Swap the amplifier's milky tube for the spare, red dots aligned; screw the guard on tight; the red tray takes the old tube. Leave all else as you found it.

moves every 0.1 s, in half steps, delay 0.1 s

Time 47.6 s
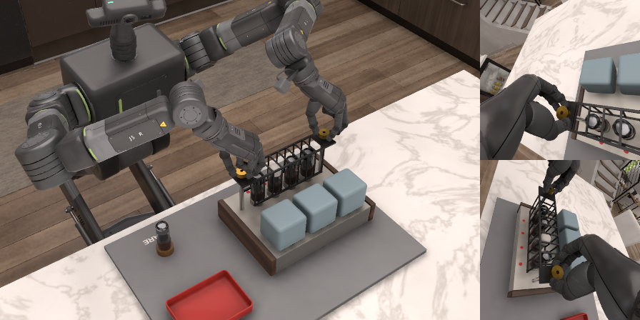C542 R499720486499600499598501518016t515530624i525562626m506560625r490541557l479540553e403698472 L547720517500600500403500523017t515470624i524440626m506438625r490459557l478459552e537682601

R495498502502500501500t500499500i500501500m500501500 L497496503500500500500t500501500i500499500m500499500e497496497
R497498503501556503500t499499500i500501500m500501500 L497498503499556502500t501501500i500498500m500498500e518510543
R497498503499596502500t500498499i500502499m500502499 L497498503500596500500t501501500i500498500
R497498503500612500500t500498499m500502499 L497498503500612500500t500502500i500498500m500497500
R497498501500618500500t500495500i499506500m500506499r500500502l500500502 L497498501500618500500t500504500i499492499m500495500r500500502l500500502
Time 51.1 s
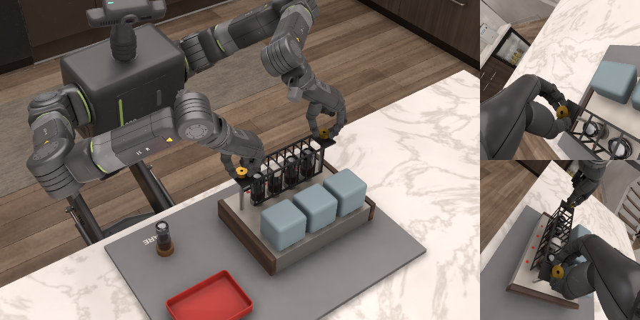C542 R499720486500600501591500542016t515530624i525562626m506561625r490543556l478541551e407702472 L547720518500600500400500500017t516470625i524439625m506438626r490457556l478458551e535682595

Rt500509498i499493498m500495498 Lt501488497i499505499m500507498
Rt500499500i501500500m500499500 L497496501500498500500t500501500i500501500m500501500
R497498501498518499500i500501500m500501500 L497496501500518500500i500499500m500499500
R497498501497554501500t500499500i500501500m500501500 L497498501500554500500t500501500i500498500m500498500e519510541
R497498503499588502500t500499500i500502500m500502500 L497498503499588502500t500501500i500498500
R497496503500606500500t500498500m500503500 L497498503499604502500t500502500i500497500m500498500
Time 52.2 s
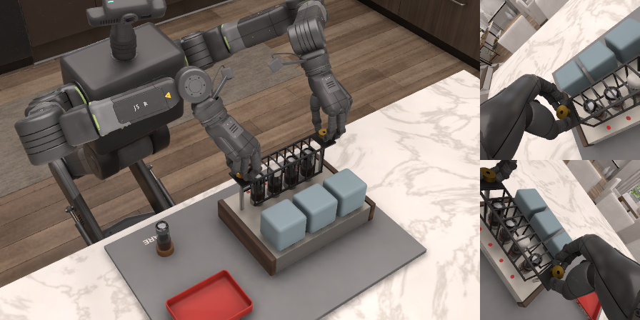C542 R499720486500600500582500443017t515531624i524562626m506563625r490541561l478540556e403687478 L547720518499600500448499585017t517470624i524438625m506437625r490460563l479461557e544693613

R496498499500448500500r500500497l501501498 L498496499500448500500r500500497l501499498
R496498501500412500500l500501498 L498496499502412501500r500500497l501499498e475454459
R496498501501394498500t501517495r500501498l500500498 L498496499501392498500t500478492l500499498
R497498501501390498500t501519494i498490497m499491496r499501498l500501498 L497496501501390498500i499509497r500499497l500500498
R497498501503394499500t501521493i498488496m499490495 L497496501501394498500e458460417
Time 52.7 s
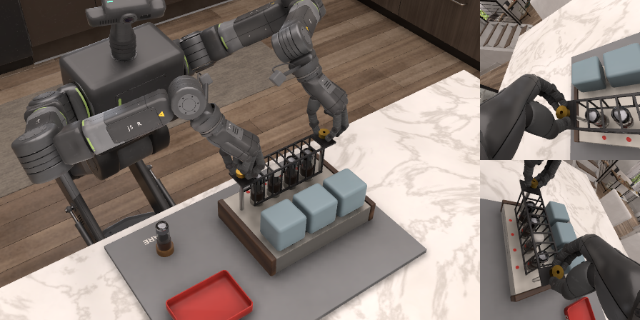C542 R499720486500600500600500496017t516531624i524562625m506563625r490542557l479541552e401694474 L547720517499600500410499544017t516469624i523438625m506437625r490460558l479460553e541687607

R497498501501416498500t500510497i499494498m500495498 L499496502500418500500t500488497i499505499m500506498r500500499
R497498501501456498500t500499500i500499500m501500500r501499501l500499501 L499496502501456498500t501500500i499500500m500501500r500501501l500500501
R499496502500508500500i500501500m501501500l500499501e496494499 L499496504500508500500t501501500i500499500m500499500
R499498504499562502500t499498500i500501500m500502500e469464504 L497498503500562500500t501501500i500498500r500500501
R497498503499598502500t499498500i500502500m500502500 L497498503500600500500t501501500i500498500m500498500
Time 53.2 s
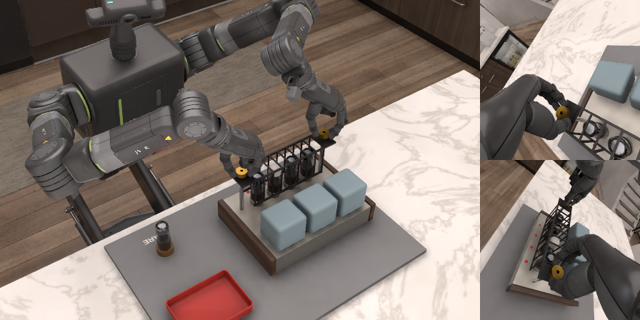C542 R499720486500600500595500533020t517529624i525564626m506564625r491541557l478541552e407702472 L547720517499600500400499508020t516472625i523437625m506436626r490460558l478460553e535681596

R497498503500610500500t500498500i499502500m500503500 L499498504500612500500t500502500i500497500m500497500
R499498502500616500500t500496500i499505499m500505500r499500503l500500502 L499500502499618502500t499504500i500495500m500495500r500500502l500500502e537554569
R502498501500620500500t499497500r499499504l500500503e521424548 L498500499499620502500i500495500l501502503
R500498500500620500500i500502500m500502500l500499503 L498498499497620501500i500497500r500499504l501502503
R499496502498618499500r500498503 L497496501496620501500r500500504l501501503
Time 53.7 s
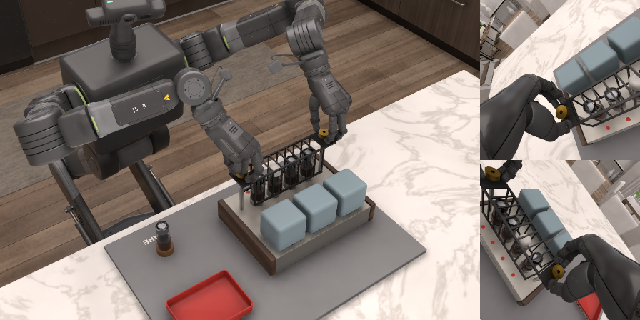C542 R499720486499600501581501441030t516525624i524570625m506570625r490540561l478541555e403687478 L547720518499600501450498586030t516476625i523430626m506431626r491460560l479461555e544692613

R497498501498618499500t500499500r500500502l500500502e575454568 L499498502497618501500i500501500r500500504l500500502
R497498501500616500500r500500502l501500502 L498498499498616499500
R497498501500618500500t500503501i500496500m500496500r500501503l501499504 L498498499498616499500t499495500i501504500m501505500r499500502l500499502e504522437
R497498501500616500500i500494500m500495500l501499503e595496573 L496498499498616499500t499494500i501505500m501506500
R497498503499602502500t500505500i500494500m500495500e588518557 L496498499498602499500t500494500i500505500m500506500
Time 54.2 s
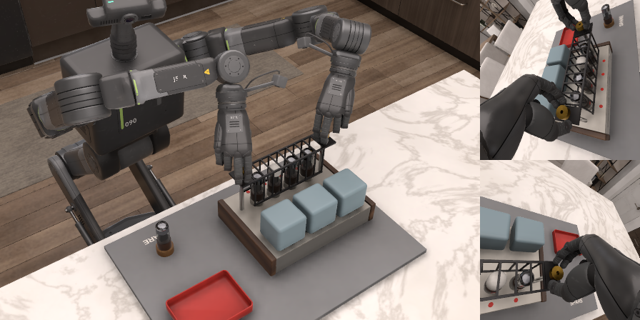C542 R499720486500600500494500400027t515526625i524567626m506568626r490540565l479539559e420676493 L547720518499600501545500589026t515474625i524433626m506433626r490460565l479461559e548702608

R497498503499562502500t500506500i500494500m500494500r500500501 L494498500498564499500t500495500i500506500m500506500
R496500501502524501500t500506500i500494500m500495500e530522505 L496496501500526500500t500500499i500506500m500501500
Rt500503499i499498499m500498499 Li500504500m500499499
R495498502500492500500t501512496i499495498m500495497r500501498l500500498 L497498501500492500500t500490498i499503499m500505498
R497498503500472500500t502521493i498492497m500492496r500500497e478484496 L497498501500472500500t501481495i498506497m499509496r500500497l500500497
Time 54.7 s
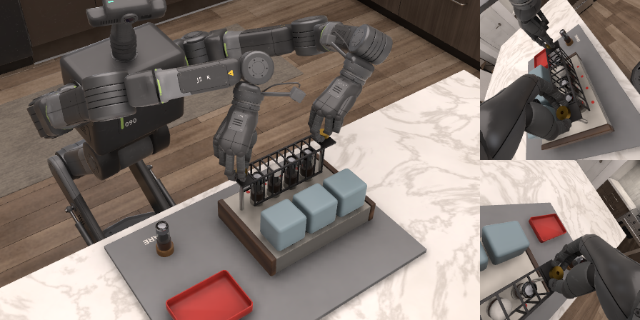C542 R499720486500600500458500409019t515528625i524562626m506563626r490540566l479539560e431679500 L547720518499600500575501566020t516473624i524438626m506436625r490460566l479461559e546703597

R497496501500450500500t502524491i498489496m500490495r500500497l501500497 L497496501501448498500t501480494i498507497m499509497
R496494501501430498500t502519493i498490496m500491496r500500497e443480469 L496494501501430498500r500500497l501500497
R496494501501420498500t502521493i498489496m499490496r500500497l501501497 L496492499500420500500i499508497m500510496r500500497l501499498
R496492501501416498500r500500497 L496492499500416500500t501481494i499509497m500511496l501499498
R496492499500416500500r500500497l500500498 L498492499500416500500t502478493i499510497m500512495r500500497l500500498e494474545
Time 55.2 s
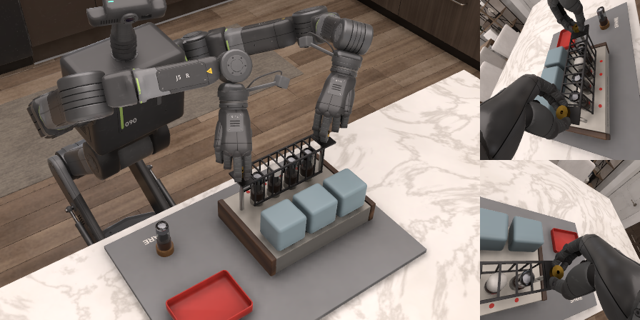C542 R499720486500600500508500400016t516531624i524562625m506563625r490540561l479540555e421676494 L547720518499600501533500594017t516470624i524438625m506437625r490460562l479460555e548702608

R496490499500416500500i498488496r500501497l500500498e441518453 L497490501498416499500t502476492i498510497l500500498
R496490501501418498500e444524454 L497490501498416499500m499512495r500499497l500500498
R496490501501416498500t500521492r500501498l500501498e449532454 L496490501500416500500i498511496l500499498
R497490501501416498500e457542455 L496490499500416500500r500499498l500499498
R497490501501416498500e464546459 L498492499500414500500
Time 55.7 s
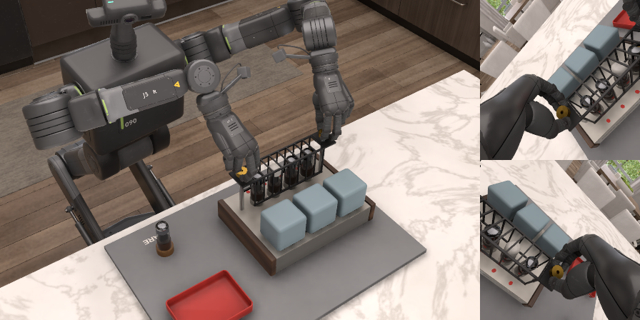C542 R499720486499600500572501430016t516531624i525562625m505562625r490541558l479541552e406681482 L547719518499600500464499593017t516469625i524438625m506437626r490459558l478459552e546695616

R497490501501416498500m501491496r499501499l500501499e475550463 L497492501500414500500
R496492499501416498500e484550469 L497492501500414500500r500499499l500499499
R497492501501416498500 L497492501503416499500
R497492501501416498500r500501499 L497492501503416499500
R497492501500420500500 L497492501500418500500r500499499
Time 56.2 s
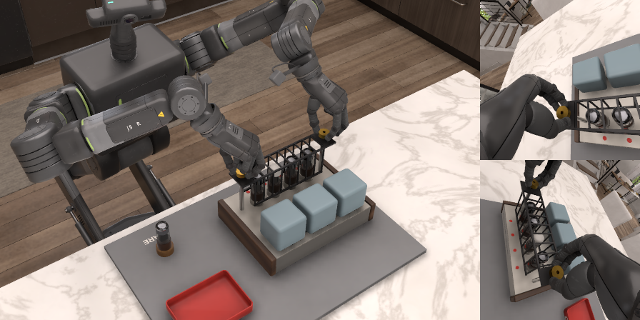C542 R499719486500600500600500495016t516531624i525561625m506562625r490542556l478542551e401693474 L547719517499600500411499545017t516470625i524439625m506437626r490458556l478458551e540685608

R497492501500428500500 L497492501500428500500
R497492501500442500500 L497492503500442500500
R497492503500466500500 L497492503501466498500
R497492503500486500500
hold
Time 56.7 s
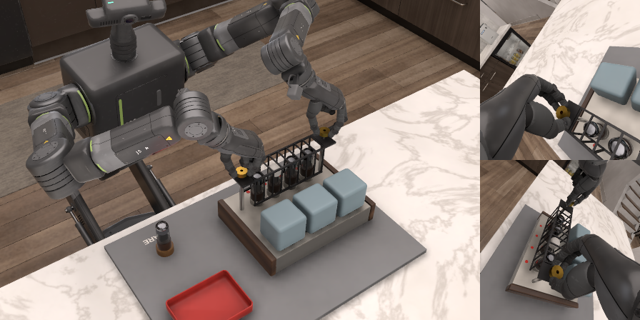C542 R499719486500600500591500541016t516531624i525562625m506562625r490543556l478542551e407702472 L547718517500600499400500499016t515469625i524439625m506437626r490457556l478458550e534680596

hold
hold
hold
Li498510497m500513494
hold
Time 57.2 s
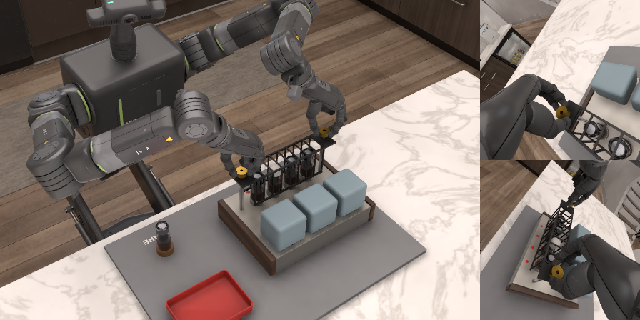C542 R499719486500600501591500541016t516531624i525562625m506562625r490543556l478542551e407702472 L547719517500600500400500499016t516469625i524439625m506437626r490457556l478458550e534680596

hold
R497498501 L499498504
hold
hold
L497498501
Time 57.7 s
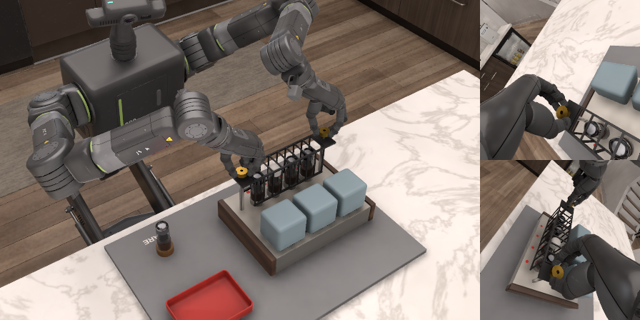C542 R499720486500600500591500541016t516531624i525562625m506562625r490543556l478542551e407702472 L547719518500600500400500499016t516470625i524439625m506437626r490457556l478458550e534680596

R497498501
hold
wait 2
R497494501t500518494i497490497m500492497 L497490501
R497490503500504500500t500508498i499496499m500497499 L497482501499506502500
R497490503500534500500t500499500i501500500m500501500 L497482501499538502500
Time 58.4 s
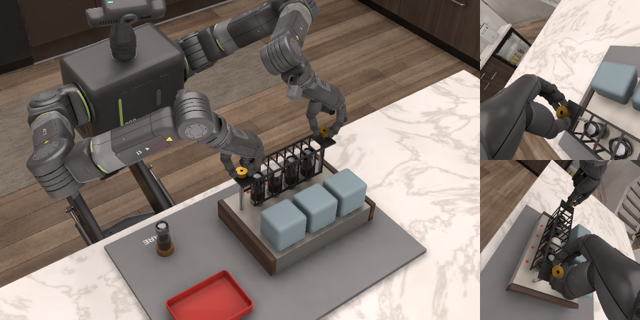C542 R499720486500600501591500541016t516531624i525562625m506562625r490543556l478542551e407702472 L547719518500600500400500499016t516470625i524439625m506437626r490457556l478458550e534680596

R497492503500570500500t500499500i500501500 L499488504500576500500
R497494503497598501500t500499500i500502500m500501500e464446510 L498492506500604500500e539536574
R499498504497610501500t501498500i499502500m500501500 L499494504498612499500e538544576
R499500502500616500500t501496499i500504499m500504499r500500501 L499496502497616501500
R500502500501620498500t500496500i499505499m500505499r500498503l500500503 L498498499497620501500
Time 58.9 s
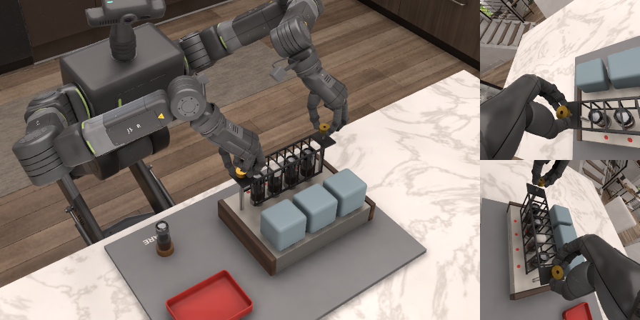C542 R499719487499600500599501484022t515528624i525565626m507566626r490543556l478542551e401693474 L547716518499600501418499558016t516470625i524439625m506437626r490457556l478458550e540686608

R500502500500622500500i499504500r500498506l500499504e546436555 L500496500497614501500
R498500499500622500500t499502500i499498500m500498500r500498509l501497508 L500494500498604499500
R497498501500614500500t499505500i499496500l501498506e574454567 L498494499498568499500
R497498501500600500500i500495500m500496500r500500504 L496496501498532499500
R496498501499566502500t500504500i500496500m500496500
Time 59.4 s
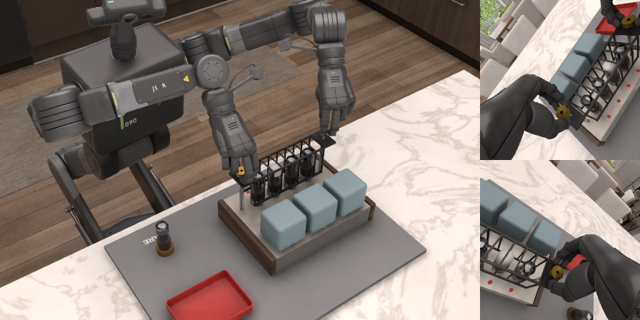C542 R499720486500600500539500408025t515527624i524566625m507568625r490540565l479539559e412679487 L548716518500600500492500600016t516470625i524439625m506437626r490457556l478458550e547698613

Rt500499500i500496500m500496500
R496498501500506500500i499500500m500496500
R496498501500496500500m500496500
R497498503500480500500i500501500m500496500
R497496503500462500500t501503500i500498500m500499500
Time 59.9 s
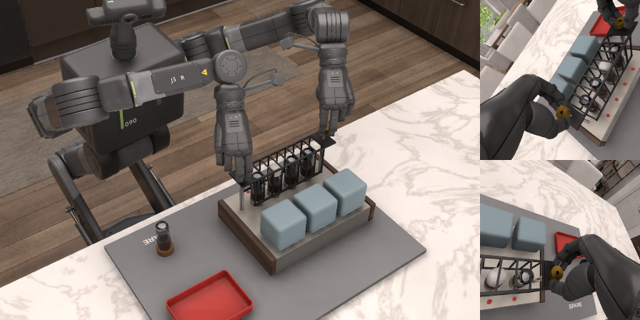C542 R499720486500600500511500401021t514527624i523564625m507562625r490540566l479539560e419677492 L547716518500600500496500600016t516470625i524439625m506437626r490457556l478458550e547698613

R497496501501444498500t501509498i500495499m500497498r500500498l500500498e458510468
R497494501501432498500t502513497i499493498m499495497r500500497
R499494502501426498500t501514496i499492497m499494497r500500497l501500497
R499494502500426500500t501515495i499491497m500493497r500500497
R497492501500426500500t502517495i499490497m500492497r500500497l501501498e461534462
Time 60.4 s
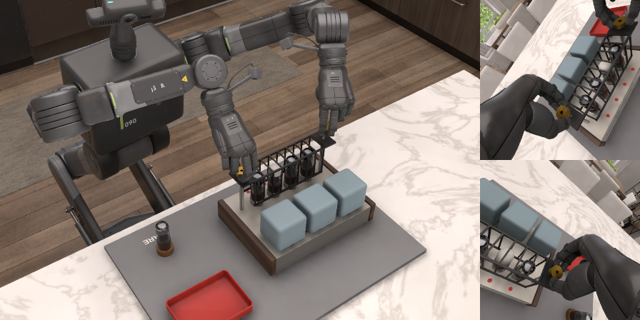C542 R499719486500600500555500417018t515530624i523564625m506561625r490540563l479539557e409680484 L547716518500600500495500600016t516470625i524439625m506437626r490457556l478458550e547698613

R497492503500426500500t502519494i498489497r500500497l501500498e467534467
R497492503501426498500t503520493m500491496r500500497l500500498e471538468
R497492503501426498500t502521493i498487496m500490496l500500498
R497492503501424498500r500501497l500500498
R499492504500426500500 L497498501t502477492m499514493
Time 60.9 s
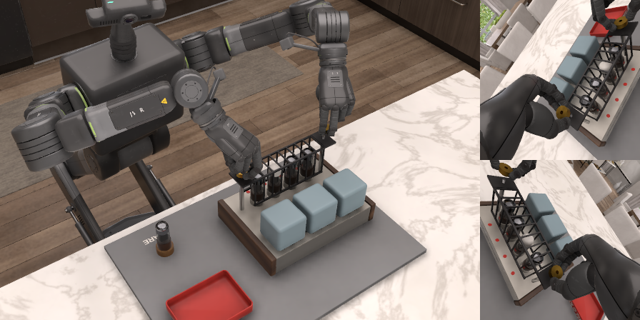C542 R499719486500600500594500465017t515531624i523563626m506561625r490540559l479540554e401690476 L547716518500600500495500600016t516470625i524439625m506437626r490457556l478458550e547698614

R497494503500426500500t503521493m499489495l500501498
R497494503500426500500
R497494503500432500500r499501499e527532497
R497498503500442500500
R498500499500466500500m500491496r500501499l500501499
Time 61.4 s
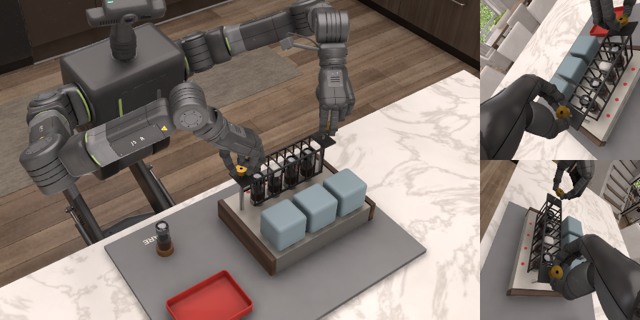C542 R499718487500600500596500527016t514530624i524563626m506560625r490541557l478541551e405700472 L547716518500600500495500600016t516470625i524439625m505438625r490457556l478458550e547698614

Rt502516495i498490497m500493497r500502499
R496498499500498500500t502515495m500494497
hold
Ri499491497
R497498501500500500500
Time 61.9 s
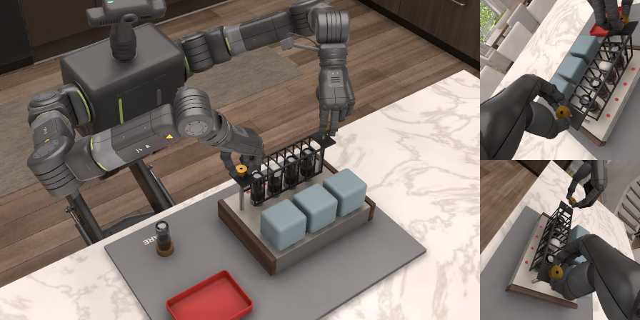C542 R499718486500600500591500541017t514530624i523563626m506560625r490543556l478542551e407702472 L547716518500600500495500600016t516470625i524439625m505438625r490457556l478458550e547698613

hold
hold
L498496499
hold
L496496501
hold
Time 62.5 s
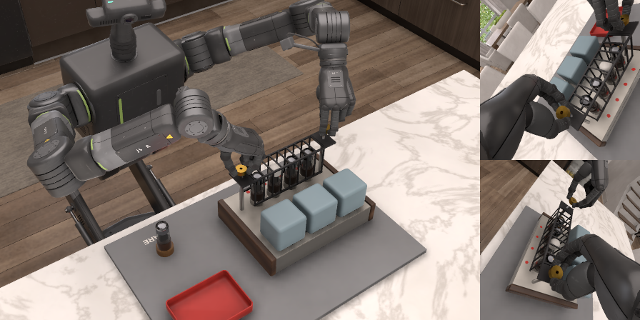C542 R499718486500600500591500541017t514530624i524563625m506560625r490543556l478542551e407702472 L547716518500600500495500600016t516470625i524439625m505438625r490457556l478458550e547698613

hold
R496492501t502514496m500495498 L497488503t500478492m501512494
R494484500t502513497i498492498m500495499 L498480506500498500500t500481494i498508497m501511495e496488501
R487470502500502500500t502512497m500496499 L496478516500490500500t500482494i498507497m500510495e495484509
R475466504500504500500t502511498i499493498 L494486530500482500500t500483495m499510496
R456474510500516500500t502510498 L493492549500472500500t500484495i499506498m499509496
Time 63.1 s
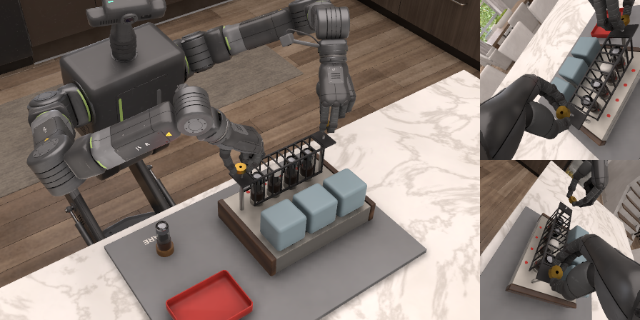C542 R498716486500600500591500541017t514530624i523563626m506561625r490543556l478542551e407700473 L547713519499600500493500600017t516470625i523439625m507438625r490457556l478458550e546696614

R441486515500526500500 L492496563500466500500t500485495
R425496519500532500500i499494498m500497498e417488487 L490498569500462500500t500485496i499505499
R416500521500534500500t502511497i499493498m500496499e412486491 L490502569502460501500
R416502521500534500500t502513496m500496498 L490508562502460501500t500486496
R420506520500536500500t502514496i498492498m500495498 L493516555501460498500
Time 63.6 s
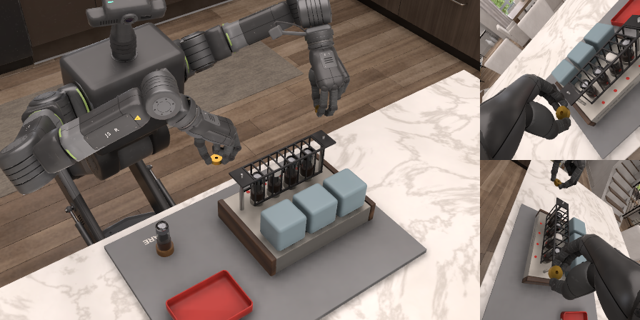C542 R484713490500600500598500521018t515529625i524563626m506561625r490543556l478542551e391697470 L546713533499600500465500594017t515470625i523439625m506438625r490457556l478458550e546697628

R433520516500536500500t502513496 L494528545501462498500
R444530514500536500500i498491497 L496536535502462501500e497506526
R460546511502534501500 L496544524502460501500e498504516
R471558509501534503500 L496550516500460500500e500504506
R483574505499534502500 L497560508501460498500e503506497
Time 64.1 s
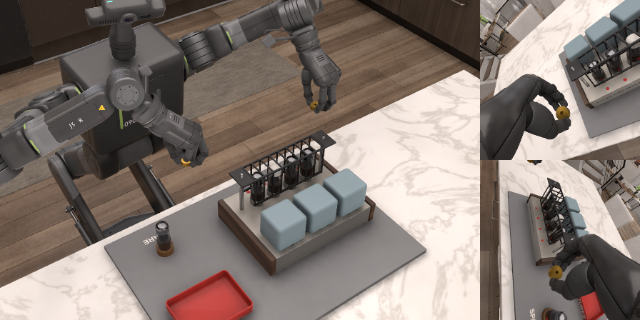C542 R469719494501600500600499491017t515530624i523563626m507561625r490543556l478542551e374697470 L545721544499600500436500577017t515471625i523439625m506438625r490457556l478458550e545699636

R493578502500534500500t501509498i499494498m500497499 L499566504502460501500
R497582501500534500500 L497570501502460501500
R497580501500534500500 L497568501500462500500
R497580501500528500500e509516493 L497566501501466498500
R497578503500518500500e513518494 L497566501500470500500
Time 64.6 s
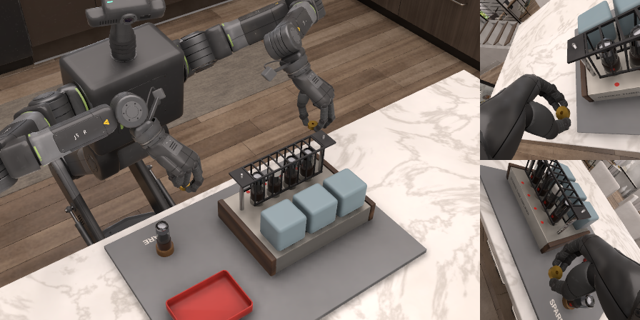C542 R467739494500600500593500462018t515529624i523563625m507561625r490543556l478542551e373701469 L545737545500600500414500551017t515471625i523439625m506438625r490457556l478458550e546701633

R497570503500508500500e509524493 L496570501500480500500
R499560502e505524491 L496572501
R498550499 L497564501
R498532499 L499542502
R497522503 L499530502
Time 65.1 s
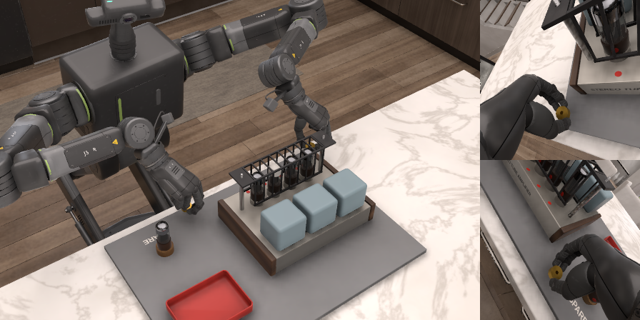C542 R467756494500600500589500455018t515529624i523563625m507561625r490543556l478542551e374706467 L545755545500600500407500538017t515471625i523439625m506438625r490457556l478458550e548705629

R497514501 L497520501
R497508501
R498502499 L497502501
hold
hold
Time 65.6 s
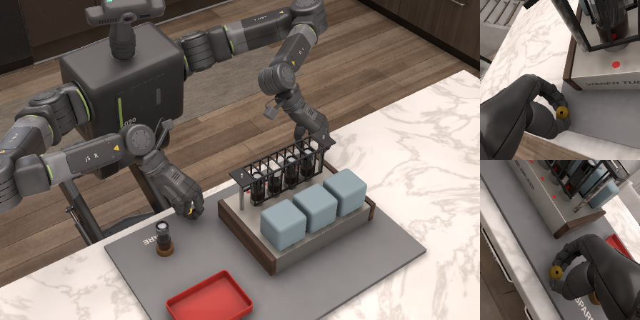C542 R466760494500600500589500455018t515529624i523563625m507561625r490543556l478542551e375708467 L545760545500600500407500538017t515471625i523439625m506438625r490457556l478458550e548707629

hold
hold
L500498500
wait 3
R499500502500502500500t501505499i500497500m500499500 Lt500493498i500502499m500504498
Rt500501500i500499500m500499500 Lt501500500i500500501m500501500
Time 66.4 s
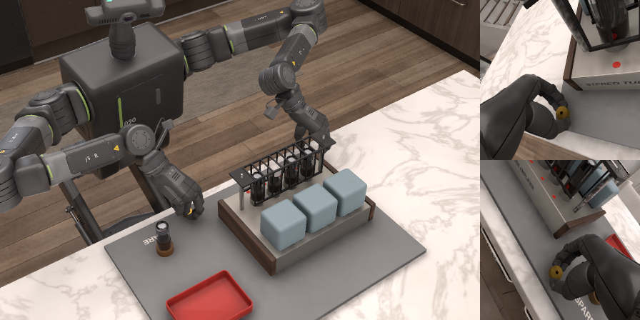C542 R466760494500600500589500455018t515529624i523563625m507561625r490543556l478542551e375709467 L545760545500600500407500538017t515471625i523439625m506438625r490457556l478458550e549707629

Rt500499500i500501500m500501500 L497500501t500501500i500499500m500499500
Rt500498500i500502500m500502500 L497498501t500501500i500498500m500498500
R498496499t500498500i500503500m500503500 L497488501t500501500i500498500m500498500
R497488501t500497500i500503500m500503500 L497474501t500502500i500497500m500497500
R497478501t500494500i500507500m500509500r500498504l500499503 L497450501t500507500i500492500m500492500r500500503l501502503
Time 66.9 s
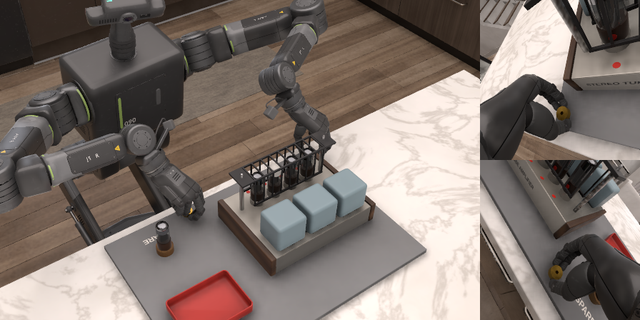C542 R467760494500600501589501454023t514526625i524566626m507564625r490543556l478542551e375709467 L545759545499600500407499538023t515473625i523436626m506435625r490457556l478458550e548707629

R497470501t500496500r500499504 L496428501t500501500i500497500m500499500r500501503l500501503e491470501
R497458501r500498507l501498506 L492406497500506500500t500504499i500494500m500495500r500502507l501502506e489462502
R498450499t501499500l500499504 L487396495500512500500t500508499i500491500m500491500r500501504l500501504e487460502
R496440499r500500503l500500503 L477392492500518500500t500513500i500485500m500485500r500500504e487462500
R495436496r500500502l500500502 L472392490500522500500t500514500i500486500m500486500r500500502l500500502e487462495
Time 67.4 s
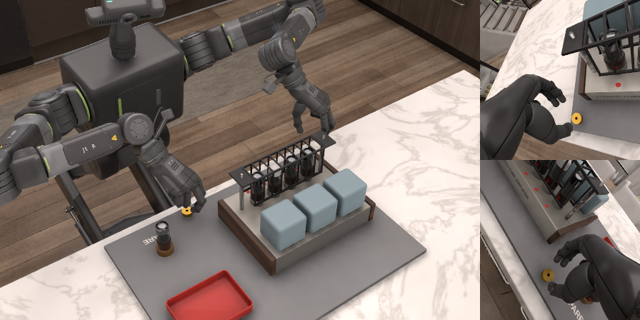C542 R466751494500600500589500454035t515522625i524572626m507572625r490540563l478540557e374705468 L543739544499600500410499543042t515482624i523425626m506425625r490459562l478460556e546701630

R490432492498504499500r500500502 L469396487500526500500t500509500r500500502e485462488
R487432489500510500500 L466400477500528500500r500500502l501500502e486460480
R483434488500516500500r500500502l501500501 L463420455500530500500e487460459
R485434484500518500500 L461442431500530500500r500501501e488464438
R482438481500518500500 L461474409500530500500r500501501e490472428
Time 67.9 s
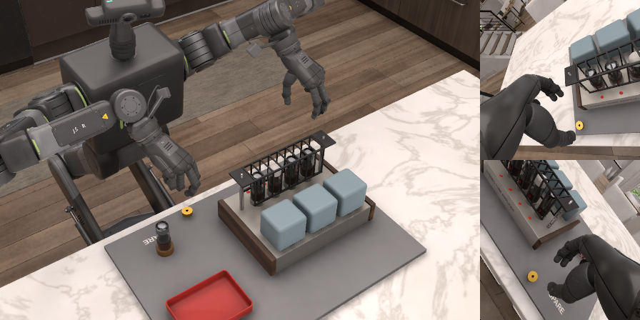C542 R464734492500600500585500447036t515521625i524572626m507572625r490541566l479539559e372698470 L535716537500600500422499562064t515493624i523414626m506414625r490459565l479460559e543691625

R482438481500518500500 L462494401498528499500
R481442482500516500500 L465506398498526499500
R484448486500514500500 L465508402498524499500
R487458489500512500500e494480511 L469508410498522499500
R488466491498510499500e492482510 L473508422498520499500
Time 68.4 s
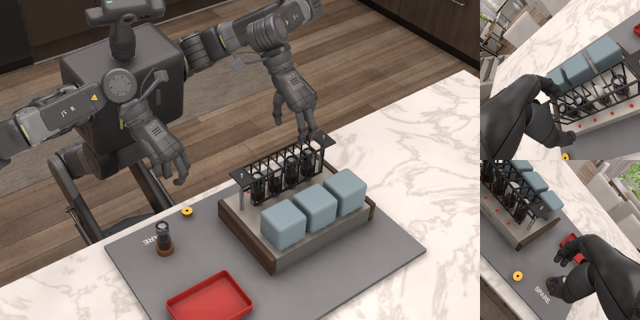C542 R460721487500600501577500436036t515521625i524572626m507572625r490541566l479540559e370693473 L527716512500600501438499579065t515493624i523414626m506413625r490460566l479460559e540686606

R493476495 L479504446498514499500
R494484498499504502500 L486502467498508499500
L495498485
L499498497500502500500
hold
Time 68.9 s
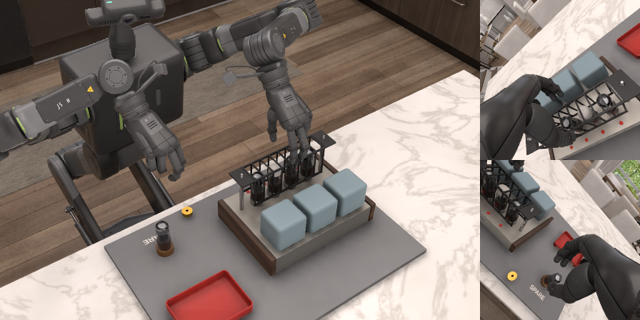C542 R459717486499600500574500433036t515521625i524572626m507572625r490541566l479540559e369690474 L523717502500600500445500584065t515493624i523414626m506413625r490460566l479460559e538686595

hold
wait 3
R501500503
R502500505 L501498504
hold
hold
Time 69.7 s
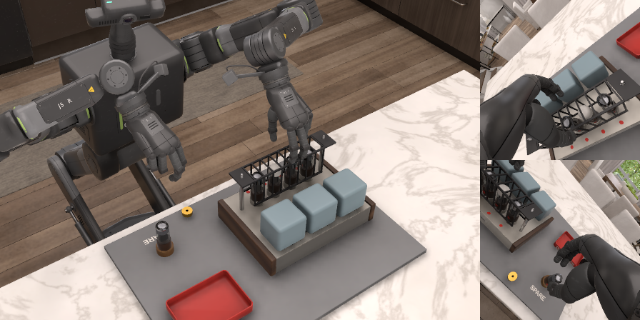C542 R459717486499600500574500433036t515521625i524572626m507572625r490541566l479540559e370690474 L523717502500600501446500584065t515493624i523414626m506413625r490460566l479460559e538686595

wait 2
Rt499497501i499505501m499496498
Rt499486502i497516502m498483487
Rt500475500i495526500m499474469
Rt501472498i495526497m500478460
Rt501480497i495516496m501490469
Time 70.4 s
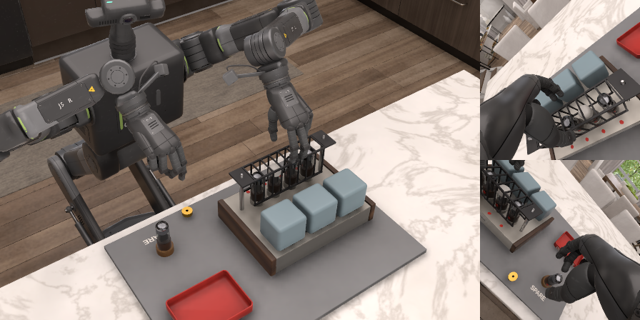C542 R459717486499600500574500433049t514508626i521589628m505553610r490541566l479540559e370690474 L523717502500600501446500584065t515493624i523414626m506413625r490460566l479460559e538686595

Rm501498482
Ri498502499m501500492
Rm500500496
Rm500500498
hold
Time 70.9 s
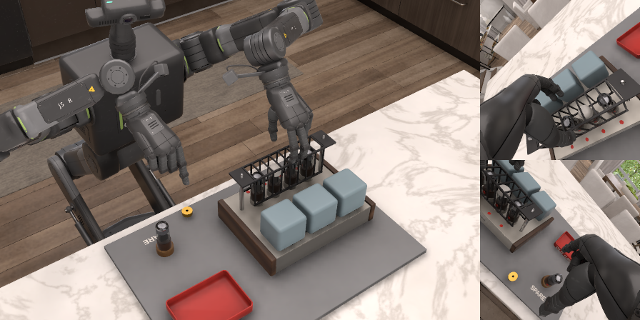C542 R459717486499600500574500433071t515488623i516603625m506543575r490541566l479540559e370690474 L523717502500600501446500584065t515493624i523414626m506413625r490460566l479460559e538686595

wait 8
L499498502
L499504502
L499512502
L499522502
L500528500e505506504
L497528501
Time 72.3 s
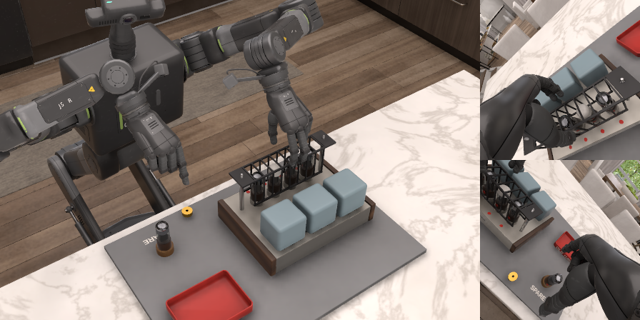C542 R459717486499600500574500433071t515488623i516603625m506543575r490541566l479540559e370690474 L523720502500600501446500584065t515493624i523414626m506413625r490460566l479460559e539687595

L499520502t500497500i500502500m500503500
Lt500495500i500504500m500505500
L499502502t500495500m500505500
Lt500495500i500504500m500505500
Lt500496500i500505500m500505500
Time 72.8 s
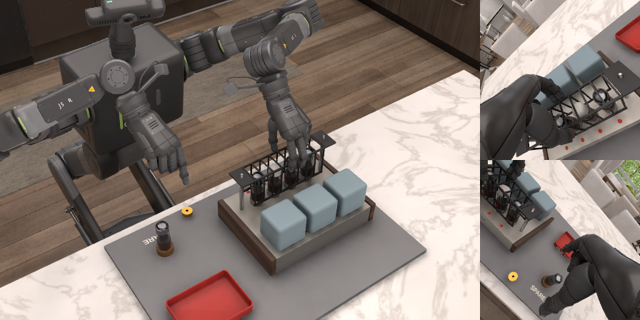C542 R459717486499600500574500433071t515488623i516603625m506543575r490541566l479540559e370690474 L523724502500600501446500584056t515489624i523417626m506418625r490460566l479460559e539688595

Lt500496500m500505500
Lt500501500i500505500m501500500
Lt500494499i500503499m500503499
Lt501482498i500507499m500508498r500500498l500500498
Lt502472495i499512498m499513497r500500497
Lt502471494i499513498m499514497l501500497
Lt502470493i499516497m499515496r500500497
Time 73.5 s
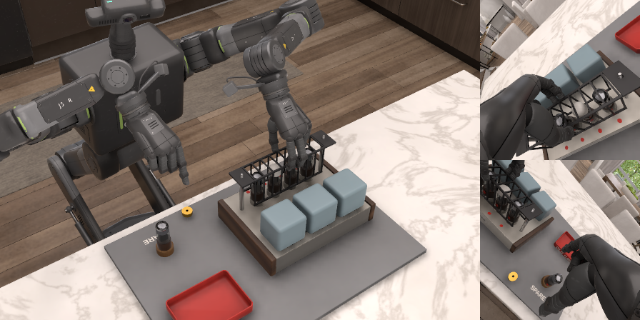C542 R459717486499600500574500433071t515488623i516603625m506543575r490541566l479540559e370690474 L523724502500600501446500584049t515485624i524422625m506422625r490460564l479460557e539688595

Lr500500497l501499498
Lm500515496r500500497l500500498
Rt499507502i499497501 L499496502r500500497l500500498
Rt499513502i499492501 L499486502
R499498502500502500500t500515501i500488501 L499474502r499499497l500499498
Rt500511500i500489500 L499452502497500501500
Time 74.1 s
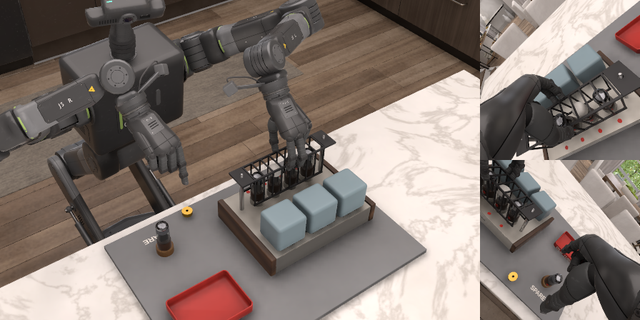C542 R459717486499600500574500433062t515494625i515599626m506543575r490541566l479540559e370690474 L523724502500600501446499584048t515485624i524422625m507422625r491460559l479460554e539688595

R497496501500500500500t500508499i500491499 L499434504
Rt500510500i500490500 L499410504t503470493r500499499l500499499
Rt500512500i500489500 L501396504e471460492
Rt500502500i500498500 L515404516501502498500
Rt500505499i500494499m500500498r500500498l500500499 L533424533501506498500r500498499l500500499
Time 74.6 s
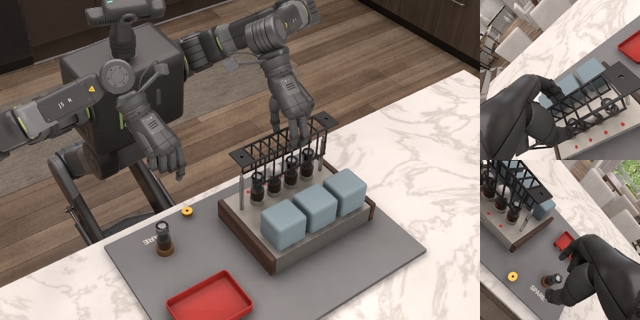C542 R459717486499600500574501433035t515512625i515581626m506543575r490541566l479540559e370689474 L523707502499600500446500584048t515485624i524422625m507422625r490459557l478458552e535683594

Rt500501500i500496500m500500499r500499500l500500501 L559454555500508500500
Rt500503500m500500501 L577480568499510502500
Ri500499500m500500501 L585498576500510500500e534530572
R502498505t501507499i501493499m500500499r500501499l500500499 L583500577500510500500e528530570
R509498505t500501500i500499500m500501500r500501500l500499500 L581498576500510500500e524530564
